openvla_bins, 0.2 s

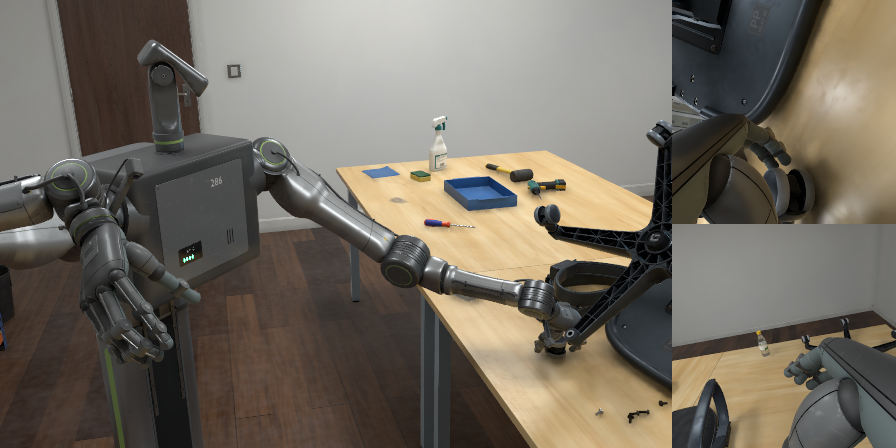R -212 124 937, 74 66 16, -10 34 -94, 114, tips 18 -13 147, 25 124 148, 5 125 149, -15 125 145, -33 123 122. L 575 319 1848, -6 63 77, -98 9 -15, 75, tips 18 -8 148, 29 -99 149, 7 -103 149, -12 -48 79, -25 -47 71. Camera 963, -4 -94 -33

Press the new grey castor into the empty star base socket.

128 128 128 128 128 128 255 128 128 128 128 128 128 128 128 128 128 128 128 128 128 128 128 129 128 128 128 128 149 128 126 128 128 131 128 128 131 128 128 128 128 128 128 128
